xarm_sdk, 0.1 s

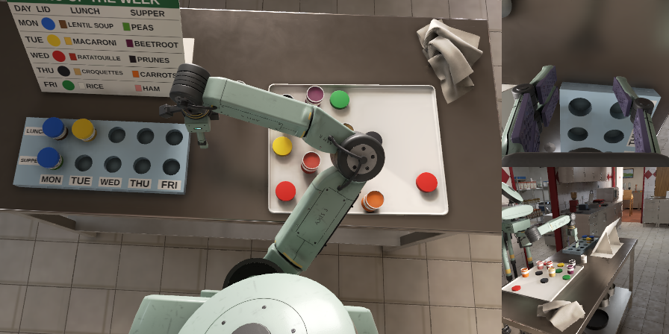R 611 153 108, 0 1 -100, -100 -9 0, 66. Base. Camera 236 6 1129, 27 2 -96, 6 -100 -1
arm.set_servo_cartesian([611.1, 152.8, 108.1, -179.7, 0.3, -84.8])
arm.set_gripper_position(467)
base.move(0.0, 0.0, 0.0)

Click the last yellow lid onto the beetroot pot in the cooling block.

arm.set_servo_cartesian([611.1, 98.7, 105.1, -180.2, 0.0, -85.0])
base.move(0.1, -0.1, 0.0)
